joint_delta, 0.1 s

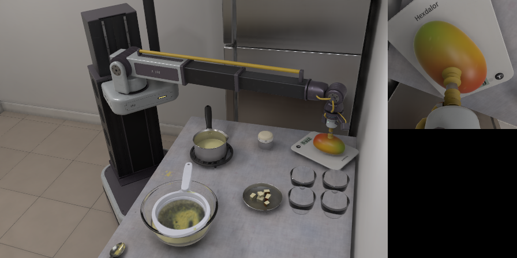R joints -35 92 230 252 0 -92 35, 835 553 86, 0 0 -100, 0 -100 0, 0. Torso joints 528. Camera 1809 -412 1031, -77 31 -56, 42 90 -8

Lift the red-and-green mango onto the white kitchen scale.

R500499500500500501500540
